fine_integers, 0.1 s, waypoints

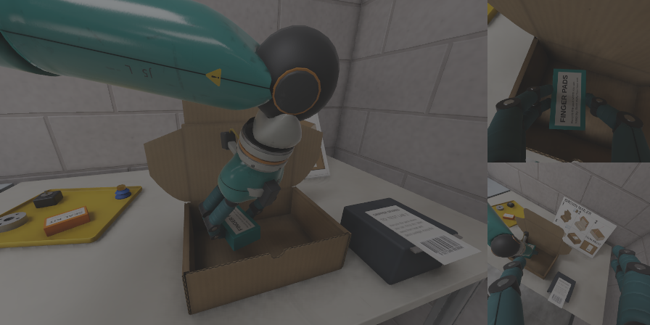R 398 -226 440, 72 38 -59, 63 -70 32, 126, tips 0 -75 146, 12 74 147, -12 74 147. L 456 6 78, 37 22 -90, 50 -86 -1, 44, tips 0 30 145, 12 -30 147, -12 -30 146. Base. Camera 201 -2 276, 94 -2 -35, -2 -100 0
39779,-22636,43962,-24960,-11915,-14107,12610,0,-7488,14559,1152,7366,14673,-1151,7366,14673,45609,649,7820,-28466,-7644,-6519,4357,0,3039,14515,1151,-3033,14655,-1152,-3022,14646,0,0,0

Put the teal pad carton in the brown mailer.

39690,-22581,44016,-24946,-11918,-14113,12610,0,-7487,14559,1152,7360,14675,-1151,7360,14675,45763,189,3506,-28524,-7682,-6579,2956,0,876,13826,1152,-1195,14171,-1152,-1178,14167,-23,7,7
